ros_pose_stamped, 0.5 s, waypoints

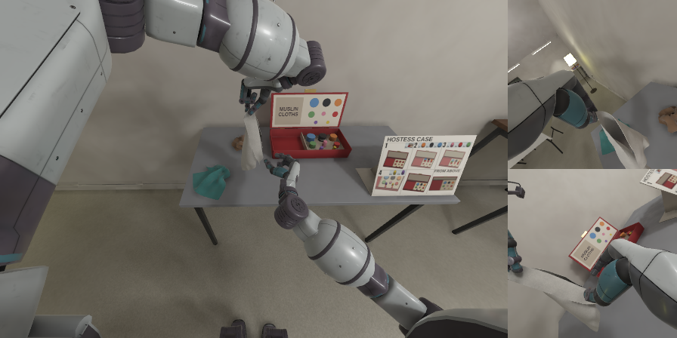R 628 -80 237, 80 57 -16, 58 -81 1, 20, tips 21 30 153, 23 86 154, 8 54 93. L 725 20 409, 9 33 -94, -24 -91 -34, 0, tips 19 -48 153, 25 -62 154, 9 -56 79. Base. Head 0 48. Camera 126 0 733, 67 0 -74, 0 -100 0
right_pose: {position: {x: 0.6283, y: -0.0803, z: 0.2375}, orientation: {x: -0.723, y: -0.235, z: -0.620, w: 0.196}}
right_gripper: {position: 0.0198}
right_thumb: {thumb_x: 0.0214, thumb_y: 0.0299, thumb_z: 0.1533}
right_index: {index_x: 0.0228, index_y: 0.0860, index_z: 0.1544}
right_middle: {middle_x: 0.0083, middle_y: 0.0543, middle_z: 0.0932}
left_pose: {position: {x: 0.7247, y: 0.0200, z: 0.4087}, orientation: {x: -0.977, y: 0.126, z: -0.025, w: 0.170}}
left_gripper: {position: 0.0000}
left_thumb: {thumb_x: 0.0192, thumb_y: -0.0479, thumb_z: 0.1533}
left_index: {index_x: 0.0254, index_y: -0.0617, index_z: 0.1543}
left_middle: {middle_x: 0.0089, middle_y: -0.0561, middle_z: 0.0786}
base: {forward: 0.0000, left: 0.0000, turn_left: 0.000}
head: {pan: 0.000, tilt: 0.837}

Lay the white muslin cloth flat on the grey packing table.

right_pose: {position: {x: 0.6670, y: -0.0740, z: 0.2614}, orientation: {x: -0.704, y: -0.288, z: -0.604, w: 0.237}}
right_gripper: {position: 0.0119}
right_thumb: {thumb_x: 0.0214, thumb_y: 0.0353, thumb_z: 0.1528}
right_index: {index_x: 0.0230, index_y: 0.0834, index_z: 0.1544}
right_middle: {middle_x: 0.0082, middle_y: 0.0542, middle_z: 0.0922}
left_pose: {position: {x: 0.7254, y: 0.0203, z: 0.4090}, orientation: {x: -0.977, y: 0.125, z: -0.025, w: 0.170}}
left_gripper: {position: 0.0004}
left_thumb: {thumb_x: 0.0244, thumb_y: -0.0737, thumb_z: 0.1432}
left_index: {index_x: 0.0306, index_y: -0.0366, index_z: 0.1426}
left_middle: {middle_x: 0.0088, middle_y: -0.0561, middle_z: 0.0785}
base: {forward: 0.0002, left: 0.0000, turn_left: 0.000}
head: {pan: 0.002, tilt: 0.836}
